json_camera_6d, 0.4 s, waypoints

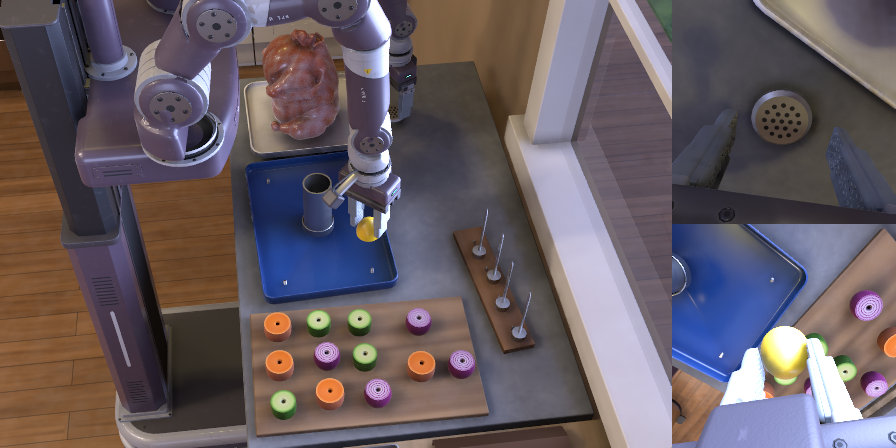R 57 -3 1586, 1 65 76, 83 41 -37, 38. L 127 -273 2011, 0 65 76, -53 -65 55, 76. Base. Camera 2195, 0 -65 -76
{"right": {"position": [0.057, -0.003, 1.586], "rotation": [0.556, -0.635, 0.536, 0.831, 0.414, -0.372], "gripper": 0.038}, "left": {"position": [0.127, -0.273, 2.011], "rotation": [-0.851, 0.399, -0.341, -0.525, -0.646, 0.554], "gripper": 0.076}, "base": [0.000, 0.000, 0.000]}

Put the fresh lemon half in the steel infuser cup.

{"right": {"position": [-0.015, -0.090, 1.678], "rotation": [0.509, -0.658, 0.555, 0.861, 0.388, -0.328], "gripper": 0.036}, "left": {"position": [0.127, -0.273, 2.011], "rotation": [-0.851, 0.400, -0.341, -0.525, -0.646, 0.554], "gripper": 0.076}, "base": [0.000, 0.000, 0.000]}
